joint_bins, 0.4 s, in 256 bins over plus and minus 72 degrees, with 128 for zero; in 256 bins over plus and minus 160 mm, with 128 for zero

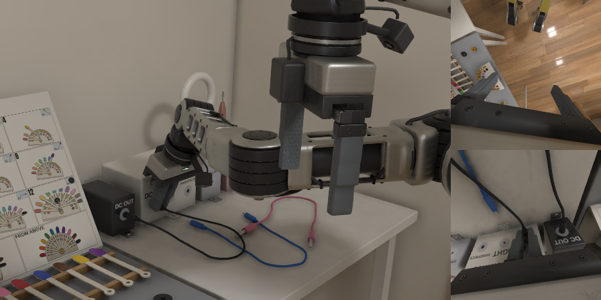R joints 88 -3 92 92 -74 -68 -37, 418 -585 49, 23 -34 -91, 83 56 0, 11. L joints 143 17 -112 79 -40 98 -124, 399 62 338, 0 0 -100, 0 100 0, 110. Torso joints 290. Base. Camera 657 615 555, -28 -91 -31, -96 28 5

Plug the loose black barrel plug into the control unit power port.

128 128 128 128 128 128 128 57 128 128 128 128 128 128 128 255 128 128 128 128
